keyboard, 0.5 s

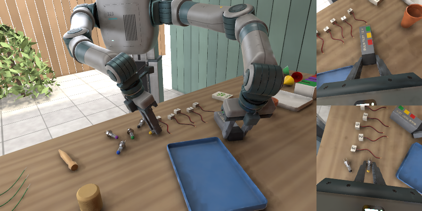R -34 397 680, 32 92 22, 57 0 -82, 23. L 225 396 619, -3 87 50, 100 0 7, 48. Camera 416, -2 41 91, 100 6 0

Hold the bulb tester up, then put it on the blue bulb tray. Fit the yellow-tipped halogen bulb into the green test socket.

R> a1 r18 w1 e1 x23 L> a2 r20 w1 q3 x10
